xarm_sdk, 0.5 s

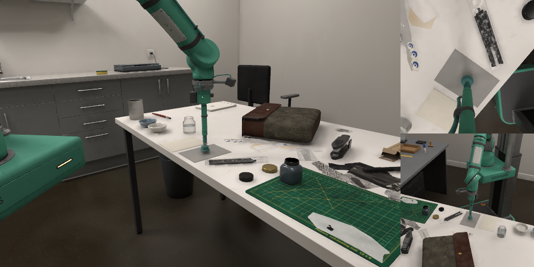R 435 473 11, 0 -1 -100, 0 -100 1, 40. Camera 598 -353 326, -20 94 -29, 98 20 -3
arm.set_servo_cartesian([435.5, 472.9, 10.8, 179.7, 0.2, 0.0])
arm.set_gripper_position(850)

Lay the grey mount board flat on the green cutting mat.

arm.set_servo_cartesian([434.6, 472.7, -4.8, 180.0, 0.0, 0.0])
arm.set_gripper_position(0)
